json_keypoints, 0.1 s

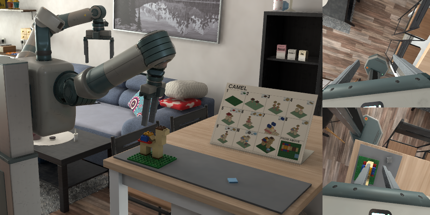R 331 -341 1040, -5 15 -99, 96 27 -1, 47. L 517 268 1204, 0 0 -100, 58 -82 0, 128. Base. Camera -783 -1595 1546, 66 70 -26, 73 -69 1
{"right": {"points": [336.8, -359.7, 1158.5, 298.7, -350.3, 1040.3, 362.8, -331.9, 1039.9]}, "left": {"points": [517.6, 267.6, 1324.2, 559.8, 207.0, 1204.1, 474.7, 328.0, 1204.2]}, "base": [0.0, 0.0, 0.000]}

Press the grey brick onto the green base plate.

{"right": {"points": [371.0, -322.1, 1139.5, 332.4, -315.0, 1021.3, 394.6, -291.1, 1021.2]}, "left": {"points": [518.2, 268.1, 1323.6, 560.3, 207.3, 1203.6, 475.2, 328.3, 1203.7]}}
